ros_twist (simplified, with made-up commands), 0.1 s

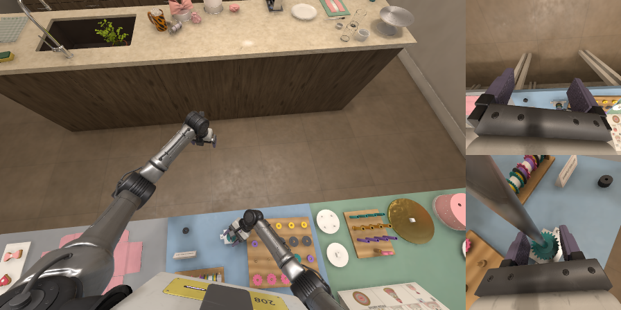R 121 5 87, -64 53 -55, 64 77 0, 53. L 543 202 273, 0 0 -100, 0 -100 0, 94. Base. Camera 215 8 1002, 36 5 -93, 15 -99 0

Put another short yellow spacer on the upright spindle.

right_twist: {linear: {x: 0.068, y: -0.050, z: 0.019}, angular: {x: 0.00, y: 0.00, z: 0.00}}
right_gripper: {position: 0.061}
left_twist: {linear: {x: 0.000, y: 0.000, z: 0.000}, angular: {x: 0.00, y: 0.00, z: 0.00}}
left_gripper: {position: 0.094}
cmd_vel: {linear: {x: 0.000, y: 0.000}, angular: {z: 0.00}}
